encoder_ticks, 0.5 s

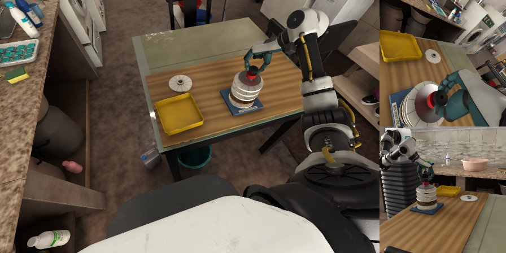R joints 34 49 85 71 -90 -37, 513 -458 216, 0 0 -100, 78 63 0, 30, tips 15 24 124, 24 69 125, 6 69 125, -10 43 56, -22 42 51. Torso joints 365. Base. Camera 70 -28 670, 48 -16 -86, -31 -95 0
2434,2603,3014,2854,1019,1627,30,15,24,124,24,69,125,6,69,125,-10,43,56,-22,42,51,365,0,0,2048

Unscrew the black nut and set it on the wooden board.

2307,2570,3208,2504,1095,2216,43,16,17,125,24,76,125,6,75,126,-10,40,61,-21,40,54,365,0,0,2048
